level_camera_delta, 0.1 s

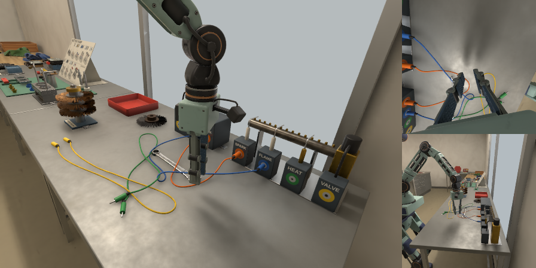R 8 309 416, 1 100 0, -32 0 -95, 28. Base. Camera 390, 2 45 89, 100 -5 0

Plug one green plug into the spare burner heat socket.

R452500486500542500501 B500500500
